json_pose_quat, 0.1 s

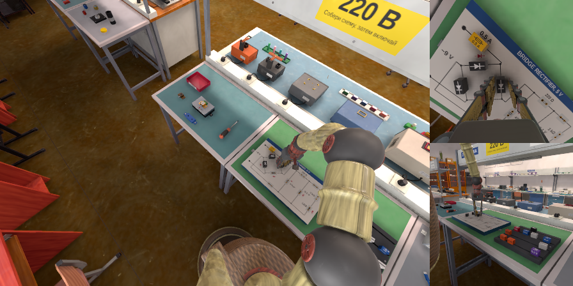R 549 327 52, -1 0 -100, 81 -58 -1, 32. Base. Camera 16 249 1053, 26 37 -89, 82 -57 0
{"arm": {"position": [0.549, 0.327, 0.052], "rotation": [0.001, -0.889, -0.458, 0.005], "gripper": 0.032}, "base": [0.000, 0.000, 0.000]}

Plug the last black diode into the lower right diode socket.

{"arm": {"position": [0.549, 0.328, 0.052], "rotation": [0.000, -0.889, -0.459, 0.005]}}
